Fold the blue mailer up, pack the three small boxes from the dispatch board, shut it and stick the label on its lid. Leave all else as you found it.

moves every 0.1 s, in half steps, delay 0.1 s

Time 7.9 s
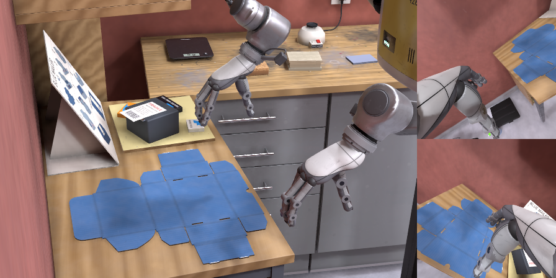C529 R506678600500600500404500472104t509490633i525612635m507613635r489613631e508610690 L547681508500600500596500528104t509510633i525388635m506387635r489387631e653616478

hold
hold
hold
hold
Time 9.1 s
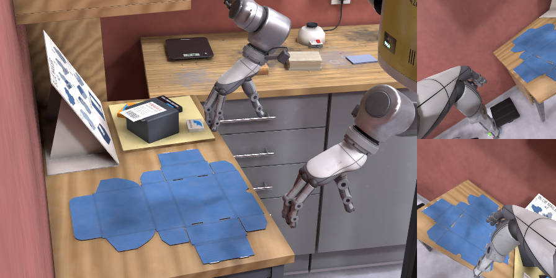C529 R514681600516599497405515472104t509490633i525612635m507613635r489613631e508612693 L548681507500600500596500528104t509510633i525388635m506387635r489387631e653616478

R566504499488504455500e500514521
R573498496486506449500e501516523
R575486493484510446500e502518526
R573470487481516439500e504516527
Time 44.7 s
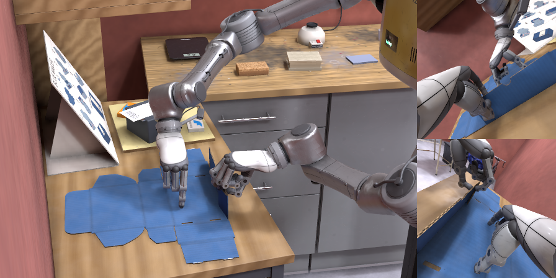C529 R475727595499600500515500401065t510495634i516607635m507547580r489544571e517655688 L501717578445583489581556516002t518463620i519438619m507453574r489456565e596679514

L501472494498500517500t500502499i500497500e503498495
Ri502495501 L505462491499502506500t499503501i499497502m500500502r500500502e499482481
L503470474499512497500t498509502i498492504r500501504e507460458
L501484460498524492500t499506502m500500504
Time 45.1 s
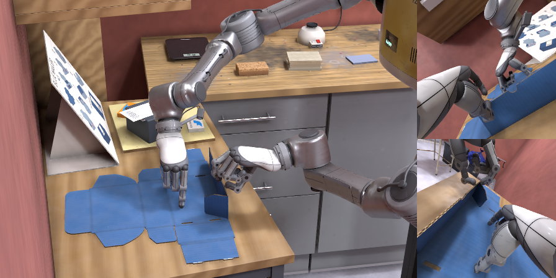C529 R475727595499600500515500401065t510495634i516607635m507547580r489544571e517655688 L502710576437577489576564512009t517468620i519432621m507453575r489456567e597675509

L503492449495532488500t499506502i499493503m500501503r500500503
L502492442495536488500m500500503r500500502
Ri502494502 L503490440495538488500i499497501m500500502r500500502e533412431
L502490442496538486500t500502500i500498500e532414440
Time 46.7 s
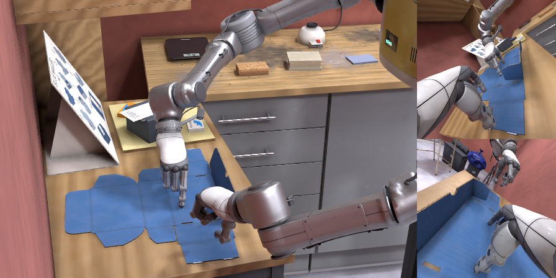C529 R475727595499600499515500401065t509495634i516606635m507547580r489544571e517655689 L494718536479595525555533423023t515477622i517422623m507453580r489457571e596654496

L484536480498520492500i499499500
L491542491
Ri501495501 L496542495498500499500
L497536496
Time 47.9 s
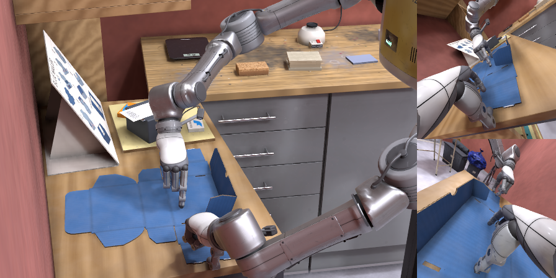C529 R475727595499600499515500401066t509495634i516606635m507547580r489544571e517655689 L492728535485596525549529418027t515480622i517421623m507453580r489457571e588659503

L496504516
L497502514t501494500
L499498511t501491500
Rt502513502 L499496511t502489500
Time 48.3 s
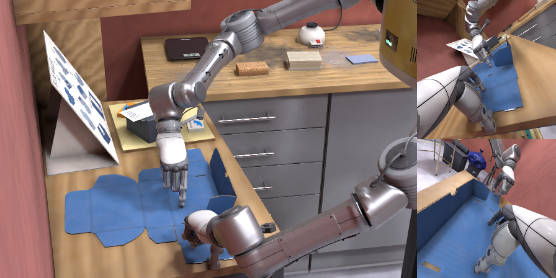C529 R475727595499600499515499401066t509494634i516606635m507547580r489544571e517655689 L491728536485596525549529418031t514484622i517421623m507453580r489457571e588658503

L497494510t502488499
L497492510t502486499
L497488510t503484498
L498486512t503483497
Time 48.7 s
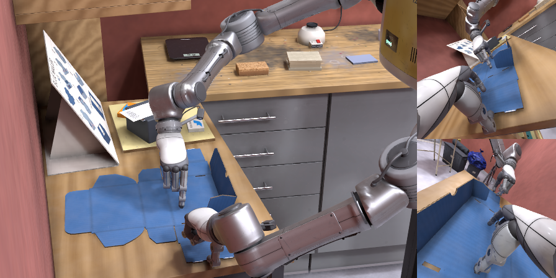C529 R475727595499600499515499401066t509494634i516606635m507547580r489544571e517655689 L491726536485596525549529418031t514485624i517421623m507453580r489457571e588657502

L497484514t503482497
L496482520t503481496
Rt502514502 L494478524t504480496
L493478530t504479496
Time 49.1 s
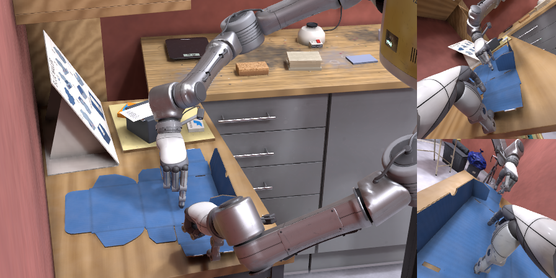C529 R475727595499600499515499401066t509494634i516606635m507547580r489544571e517655689 L491721537485596524549529418030t514483623i517421623m507453580r489457571e589654500

Ri502496501 L493480535t504478496
L492484536t504478496
L494490533t504478496
L495502509t503483498
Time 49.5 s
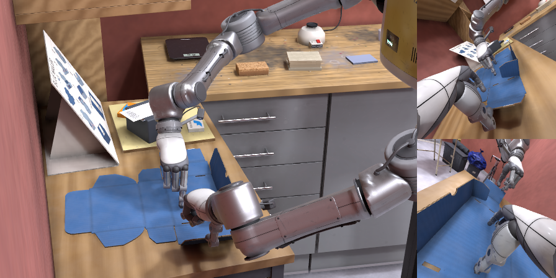C529 R475727595499600499515499401066t509494634i516606635m507547580r489544571e517656688 L491715541485596524549528418018t516471619i517421623m507453580r489457571e588651499

Rt502514502i502496502 L499510477t501494501
Ri502495502 L502516458t499502503
L505524457t499507504
L504534468t497513503
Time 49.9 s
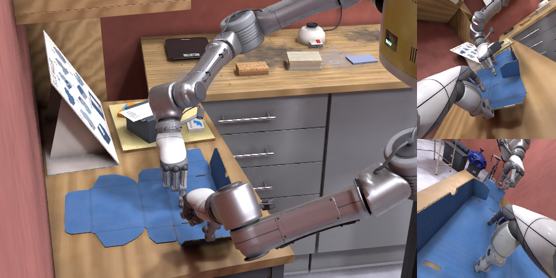C529 R475727595499600500515500401065t510496634i516607636m507547580r489544571e517655689 L491718536485596525549530418010t518463620i517421623m507453580r489457571e589653499

L503542481t498513502
L499544493t498510501
Rt502512502 L497538496
Ri502494501 L498524499
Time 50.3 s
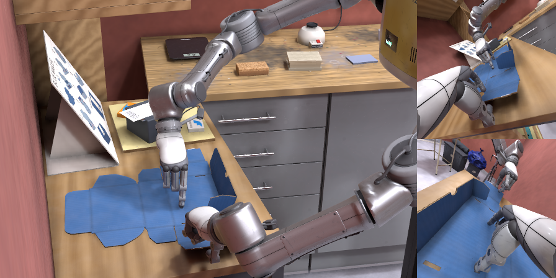C529 R475727595499600500515500401065t510496634i516607636m507547580r489544571e517655689 L492726533485595526549530418023t515476622i517421623m507453580r489457571e588658503

hold
hold
L498502499
hold
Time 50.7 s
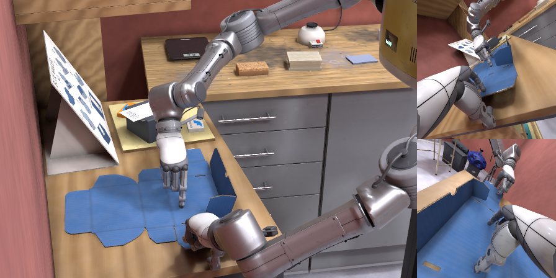C529 R475727595499600500515500401065t510495634i516606635m507547580r489544571e517655689 L492727533485595525549530418024t515477622i517421623m507453580r489457571e588658503

hold
Rt502512502 L497502501
L497504501
Ri501494501
hold
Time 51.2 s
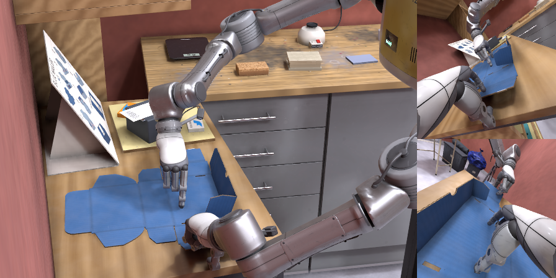C529 R475727595499600500515500401065t510495634i516606635m507547580r489544571e517655689 L492728533485596525549530418024t515477622i517421623m507453580r489457571e588659503

hold
hold
hold
Le494484494
Le490470490
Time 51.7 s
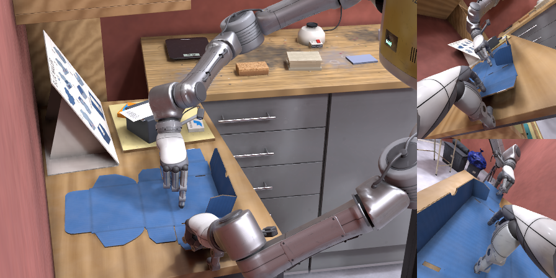C529 R475727595499600500515500401066t509495634i516606635m507547580r489544571e517655689 L492728533485596525549530418024t515477622i517421623m507453580r489457571e588657502

Le487468491
Le488470493
L498502504e488476496
L498502512e493492501
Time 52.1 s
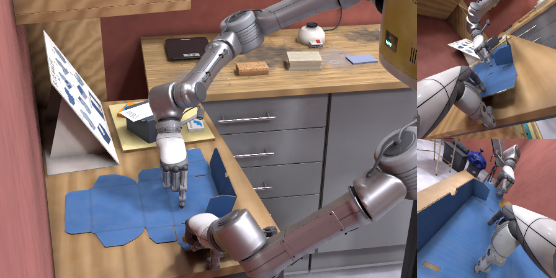C529 R475727595499600500515500401066t509495634i516606635m507547580r489544571e517656689 L492728534485596525549530418024t515477622i517421623m507453580r489457571e585651500

Ri502494502 L498502521
L496502525
L495502527498500499500
L493502530495500497500
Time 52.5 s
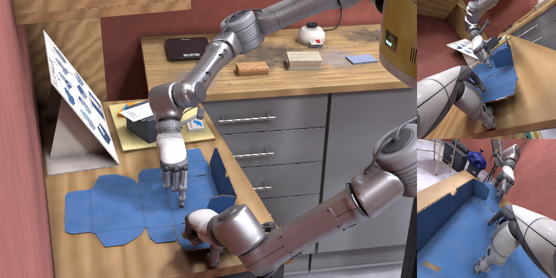C529 R475727595499600500515500401065t510495634i516606636m507547580r489544571e517655689 L491728539485596525549529418024t515477622i517421623m507453580r489457571e585651501

L490496531493500496500
L492482527495502497500
L495468522497504496500
L497460523499506497500
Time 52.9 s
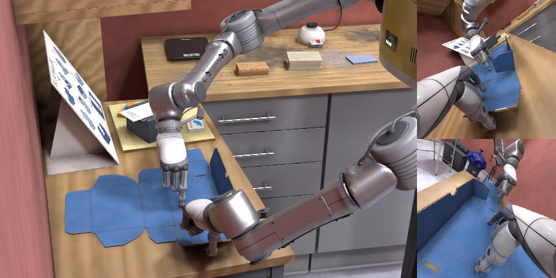C529 R475727595499600499515500401065t510495634i516606636m507547580r489544571e517655689 L490724544488597521549524416026t515479622i517421623m507453580r489457571e582646501

Rt502512501 L496454525500510500500t500498500
L495452529500512500500t500498500
L493452535501516498500t500497500
L493456542501518498500
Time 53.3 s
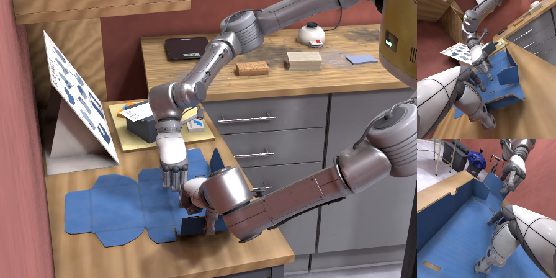C529 R475727595499600499515500401065t510495633i516606636m507547580r489544571e517656689 L490714551490597522541524412025t515478622i517421623m507453580r489457571e579639500

Rt502512502 L492460548500518500500
L491466554500518500500
L490474556501518498500t501496499
L491484554501516498500t501494499
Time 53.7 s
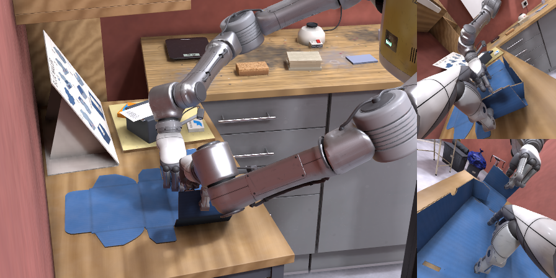C529 R475727595499600499515500401065t510495633i516606636m507547580r489544571e517655689 L488705563493597523527524407027t515480623i517421623m507453580r489457571e573634505

Ri501494501 L490490552503512499500
L490496547503508499500t501493499
Rt502513503 L494500533500506500500t501492499
L498494499500502500500
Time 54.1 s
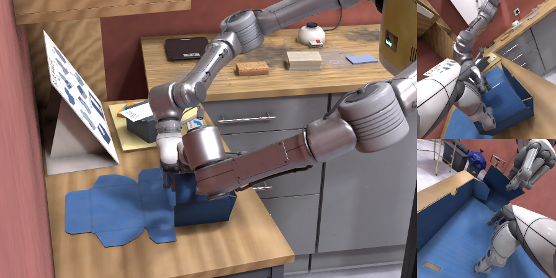C529 R475727595499600499515500401066t510495634i516606635m507547580r489544571e517655689 L487704572494597523522524405022t515476622i517421623m507453580r489457571e568633509

L504484468
Rt502513502 L508474452
L508466452t500501500
Rt502512501 L505458457
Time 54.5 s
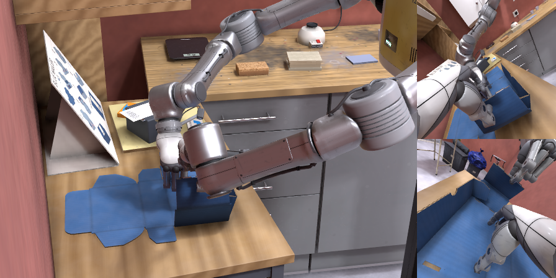C529 R475727595499600500515500401065t510495634i516606635m507547580r489544571e517655689 L489698564494597523522524405020t516474622i517421623m507453580r489457571e571630505

L498462462501498498500t500502500
Ri502493501 L479480468501492498500t499503500
Rt502512502 L456500472501486498500
L435516469500478500500
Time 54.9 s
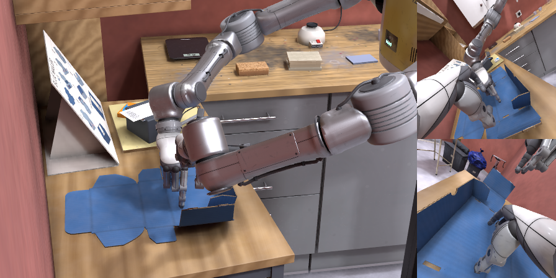C529 R475727595499600500515500401066t510495634i516607635m507547580r489544571e517655689 L485693557493597524527525407023t515477622i517421623m507453580r489457571e571627504

L422530467500472500500
Ri502493502 L420548468500468500500
L428566470499470502500
L449584477501480503500
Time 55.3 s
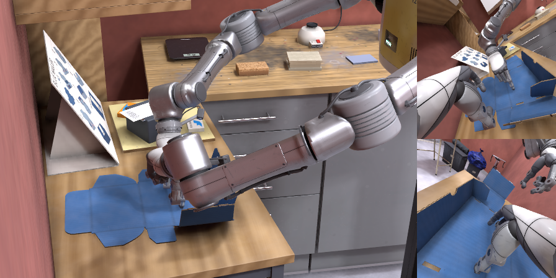C529 R475727595499600500515500401066t510495634i516607635m507547580r489544571e517655689 L467704549489597523548525416024t515477622i517421623m507453580r489457571e564637515

L471592487501490503500
L488588493501496503500
Ri501492502 L496578498501498503500e485568578
L500556500e490550565
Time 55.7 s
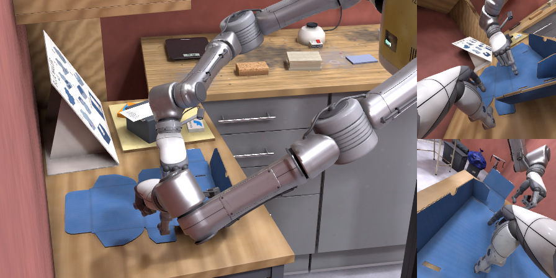C529 R475727595499600500515500401065t510495634i516606635m507547580r489544571e517655689 L465721548487596525550528418024t515477622i517421623m507453580r489457571e560653531

L496530507498500504500e492528544
L494518511e495504518
L499524506e493488501
L503530499e490478497
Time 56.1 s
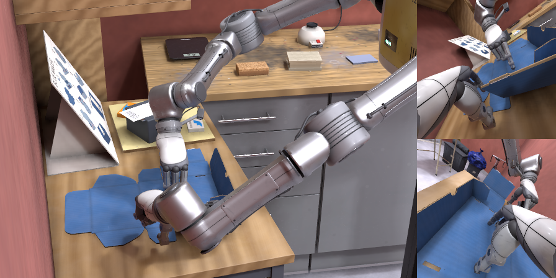C529 R475727595499600500515500401065t510495634i516606635m507547580r489544571e517655689 L464726550486596524549528417024t515477622i517421623m507453580r489457571e558655536

L504526497e488474496
L502516496e495482497
Le498494499
L500502500500498500500e500500500
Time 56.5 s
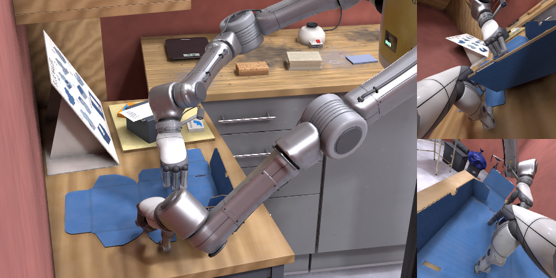C529 R475727595499600500515500401065t510495634i516606635m507547580r489544571e517656689 L465729549485596524549528418024t515477622i517421623m507453580r489457571e556651535

Ri502492502 L502502501e502502501
hold
Lt500500501
L500502504
L499504511e501518510
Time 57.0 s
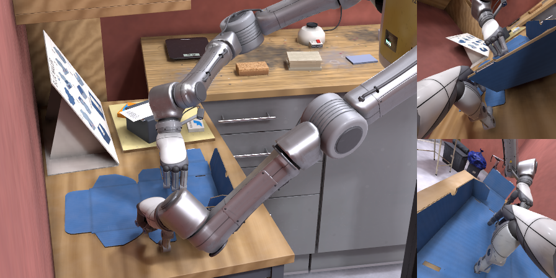C529 R475727595499600500515500401065t510495634i516606636m507547580r489544571e517655689 L465729550485596524550528418024t515477622i517421623m507453580r489457571e557651535

L499504515e500514509
L500504513e495500504
Rt502512502 L499506515e496504507
Rt502512502 L499506515e499514511
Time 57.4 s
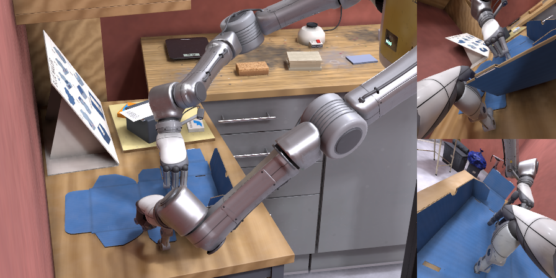C529 R475727595499600499515499401065t509495634i516606636m507547580r489544571e517655689 L464728551485596523550527418028t514481622i517421623m507453580r489457571e556651536

L500504513t501494500e500512504
L500502509t501491500e500504496
L501498507503500499500t502489500e499496493
L500494509t502488499e500492491
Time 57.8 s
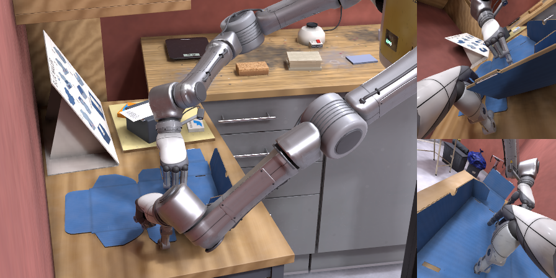C529 R475727595499600499515499401066t509494634i516606636m507547580r489544571e517656689 L464728552486596523550527418031t514484623i517421623m507453580r489457571e557651535

L499490511t502486498e502484488
L499484511t503484498e500478484
L499480515t503483497e499476486
Rt502513502i502494501 L498478520t503482497e499476486
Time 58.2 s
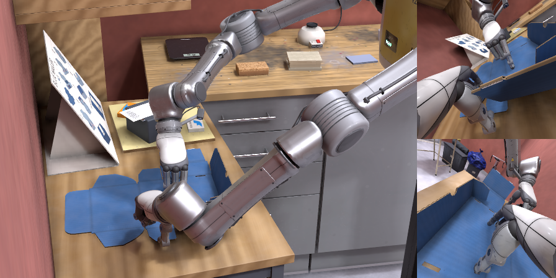C529 R475727595499600499515499401066t509494634i516605636m507547580r489544571e517656689 L464725552486596523550527418031t514485624i517421623m507453580r489457571e556645531

L497474526t503481496e499476486
L495474534t504480496e499478488
L492476544t504479496
L491482550t503483497
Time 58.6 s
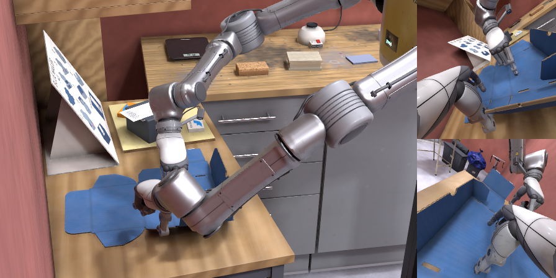C529 R475727595499600499515499401066t509494634i516606635m507547580r489544571e517656689 L463718556485596523550527418024t515478621i517421623m507453580r489457571e556638527

L489494553
Rt502513502 L488496548t500497500
L492506544t500502501
Ri501493502 L494520540t499505502
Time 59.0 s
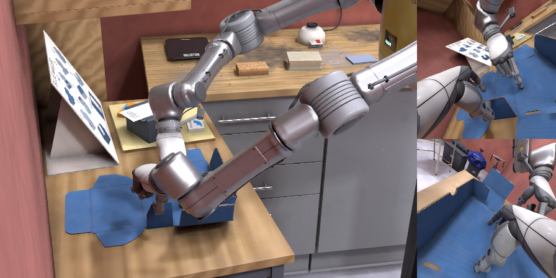C529 R475727595499600500515500401065t510495634i516607635m507547580r489544571e517655689 L461716567486596524550528418011t518464619i517421623m507453580r489457571e554637530

L493530537t499507503
L491534534t498509503
L488534526t498508502
L490534518t499507501
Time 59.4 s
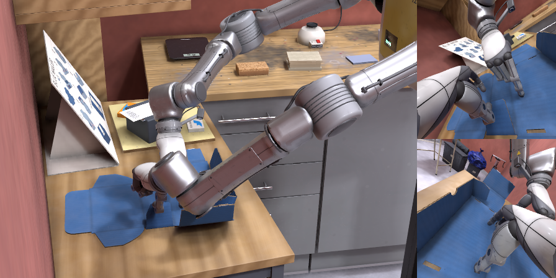C529 R475727595499600500515500401065t510496634i516607636m507547580r489544571e517655689 L459722575486596524550528418019t516472622i517421623m507453580r489457571e553644538

L494532511t499506500
Ri502492502 L496524507
Rt502511502 L498516504
hold
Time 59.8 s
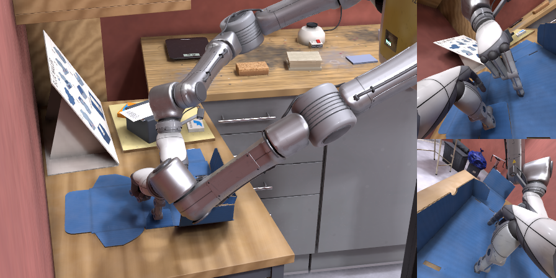C529 R475727595499600500515500401065t510495634i516606636m507547580r489544571e517655688 L458727577486596524550528418024t515478620i517421623m507453580r489457571e553650544

Ri502492501 Lt499502503
hold
hold
Lt499502504
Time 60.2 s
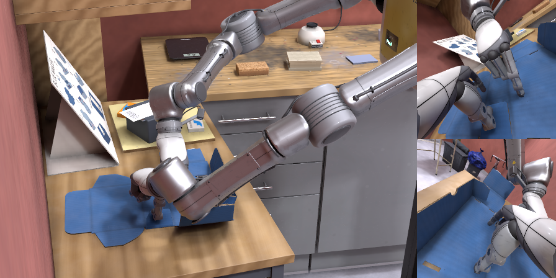C529 R475727595499600499515500401066t509495634i516606635m507547580r489544571e517656688 L458727577486596523550527418024t515478620i517421623m507453580r489457571e553650544

R496502498500500500500
hold
Rt501509501i501497501 Lt499503504
Rt501503500i499505499 Lt499505504
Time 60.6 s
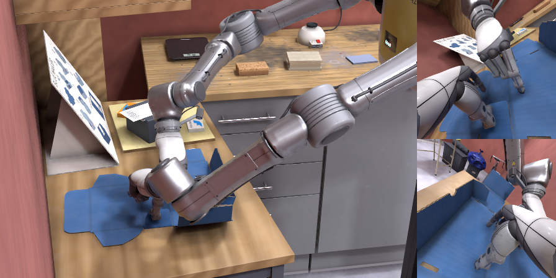C529 R475727594499600499515500401055t511502635i518599637m507547580r489544571e517655689 L457727577486596523550527418022t516475621i517421623m507453580r489457571e552649543

Rt500501500i498506499 Lt499506505
Rt500499500i498507499
Rt500498499i500503499 Lt498507505
Rt500497499
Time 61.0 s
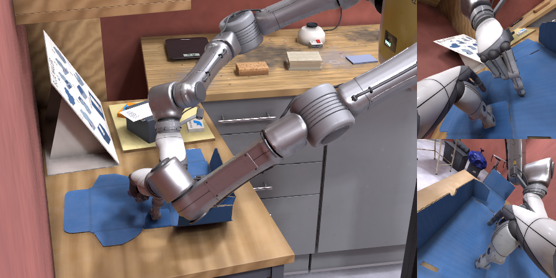C529 R475727594498600500516500401059t510501634i516606635m507547580r489544571e517655688 L457726577486596523550527418022t515475622i517421623m507453580r489457571e552649543

R499500502500500500500t499496499 Lt498508504
Lt498509504
Rt499497500
Rt500498500
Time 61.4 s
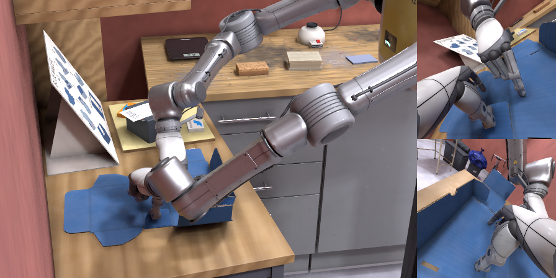C529 R475727595498600500516501401064t510497634i517607635m507547580r489544571e517655688 L457726577486596523550527418023t515476622i517421623m507453580r489457571e552649543

Rt500498500 L508512502t498509504
Rt499497500i499502501 L510500499
R502500501 L511484492t498509503
R506498506505502498500 L515470485
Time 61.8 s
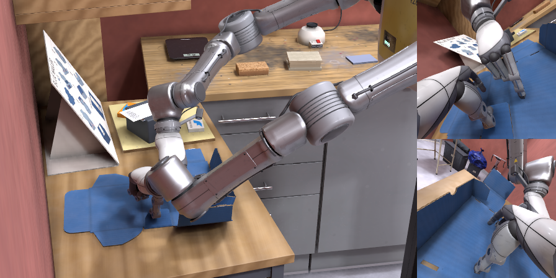C529 R474727595498600500516500401068t509494634i516608635m507547580r489544571e517655689 L458725577486596523550527418027t514481625i517421623m507453580r489457571e552645539

R512490511t500499500i500501500 L516458484t499504500i500502500
R514456512503500499500 L514454483500502500500t500492498i501508498m500500498r500500498
R513426514t500501500i500498501 L513456484496504498500t501488497i502510497m500500497r500500497
R514418521496506498500t500504501i500495502m500500499 L512460486493508496500t501492497i501504498m500500499r500500499
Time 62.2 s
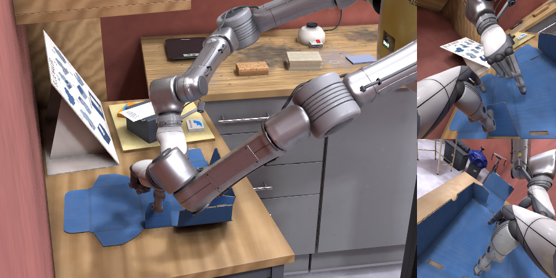C529 R476716597499600502514502401067t509494634i516608636m507547580r489544571e515651694 L460715572487597522548525416018t515476623i518429621m507453577r489457569e553635531

R520426527494512499500t500512502i500487503m500500497r500500498 L510462490491512495500t500501498i499494501m500500501r500500501
R526438532494516499500t500501500i500500499m499500500r500500501 L509462491489512494500t499508501i498487504m500500503r500500502
R531448535492518498500t500500499i500501499m500500501r500500501 L512462495489512494500t500501500i499495502r500500502
R531464535490524497500i500505498r500500501e515496565 L522472501491510495500t500502499i500497500
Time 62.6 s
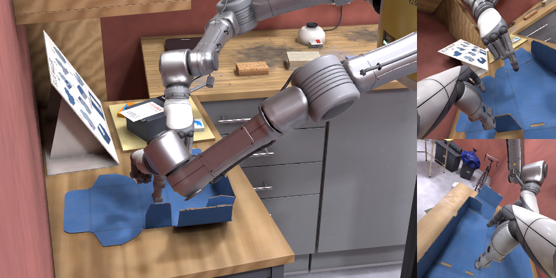C529 R481705603499600498504498400060t510498635i516601637m506547580r489543571e516646708 L461709570492598516542518411027t515480623i517419624m507453580r489457571e551626531

R531478535489530494500t500501499e520504563 L533482506493510496500i500499499
R529490534488532493500t500502499i500505498 L538488509495510497500t499505502i499494502
R529496534485534494500t501503500i500503498 L535486510495510497500t500501500i500498500
R528500536485536494500i500499498 L537488511493510496500t499504503i500497503
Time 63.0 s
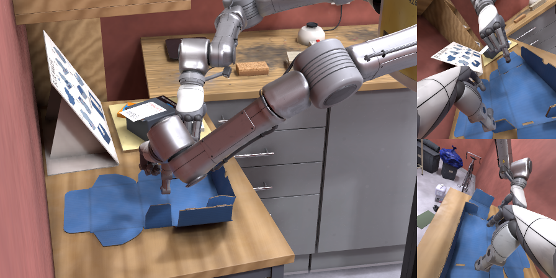C529 R488701611501599487476488404057t510500634i516600637m507547580r489544571e522650723 L469705572495599511535512407030t514481623i517417624m507453580r489457572e552618528

R530502537488536493500t500508501i500501500m500500499r500500499 L537486511493508496500i500498502
R530504537488536493500t501521500i501487501m500500497r500500497 L537486511495508497500t499506504i500495505
R530504537487536495500t500501500i500505499m500500501r500500501 L534488509495510497500t500502502i500499501
R531504535487536495500t499495499i500503498r500500501 L528494511495508497500t499506504i500497503
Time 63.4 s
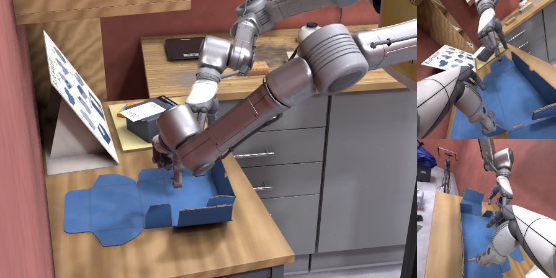C529 R493701618501598478454481413041t512513635i517595638m507547578r489543570e534660734 L475703574497600507530508405037t513486627i516412629m507453580r489457572e553611526

R531504535487534495500t499492499i500503497m500500502 L523500512495504497500t500500501i500499501
R531504535487534495500t500503500i500499500 L518504512496504498500t499504504i500496504
R530504537488536496500t501515499i500491501m500500497r500500497 L517504514496504498500t500500501i500499501
R530504537489536494500t500501500i500498500m500500499r500500501 L519504515496504498500t499504503i500497503
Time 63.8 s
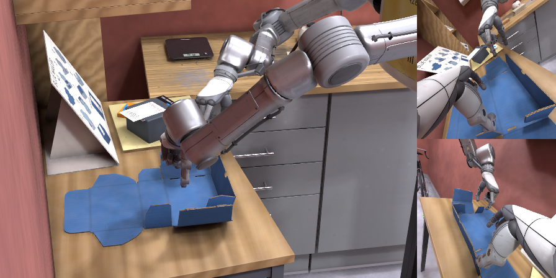C529 R499702626498595469432476430045t512511634i516597637m507547580r489544570e549673741 L479704577499600504527504404042t512489631i516409632m507453580r489457572e553608527

R532506533488536496500i500501499m500500501r500500501 L519504515496504498500t500501501i500499501
R537516524488532498500i500501499 L518506512496504500500t499503503i500496504
R540526519488528498500t500503499i500497500m500500501r500500499 L517506511496502500500t500501501i500499501
R543530517487528500500t501515498i501487500m500500497r500500497 L515506510496502498500t499504501i500497501
